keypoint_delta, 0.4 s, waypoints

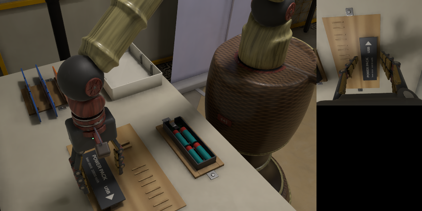R -138 598 470, 1 100 1, -88 1 -47, 76. Camera 650, 0 64 77, 100 1 0

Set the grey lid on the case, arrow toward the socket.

R500515501501500500501500500
